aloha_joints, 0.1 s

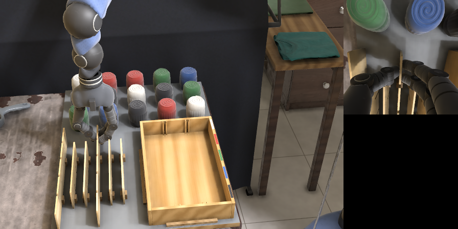R joints 82 75 -123 88 -50 -1 -29, 566 -734 72, 0 -1 -100, -67 74 0, 0, tips 0 -11 176, 15 9 178, -15 9 178. Torso joints 903. Camera 1306 68 972, -64 -47 -61, -59 81 -1
[1.434, 1.304, -2.150, 1.532, -0.864, -0.026, -0.502, 0.00, 0.000, -0.011, 0.176, 0.015, 0.009, 0.178, -0.015, 0.009, 0.178, 0.903]

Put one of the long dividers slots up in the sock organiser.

[1.440, 1.310, -2.147, 1.538, -0.872, -0.029, -0.504, 0.00, 0.000, 0.011, 0.164, 0.015, -0.008, 0.169, -0.015, -0.008, 0.170, 0.903]
